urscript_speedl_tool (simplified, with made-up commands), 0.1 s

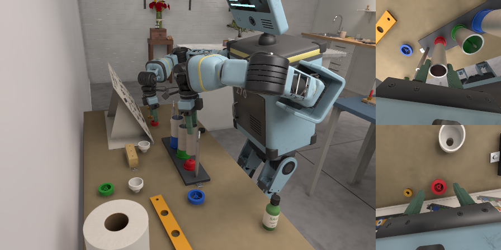R -155 568 1230, 14 99 5, 35 0 -94, 72. L 35 431 841, 15 99 -6, 35 0 94, 40. Base. Camera 1513, 2 45 89, 100 -4 0

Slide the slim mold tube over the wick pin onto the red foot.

right: speedl(in_tool([0.000, 0.000, 0.000, 0.00, 0.00, 0.00]), a=5)
right: rq_move(89)
left: speedl(in_tool([0.010, -0.002, 0.090, 0.00, 0.00, 0.00]), a=5)
left: rq_move(186)
set_base([0.000, 0.000, 0.00])
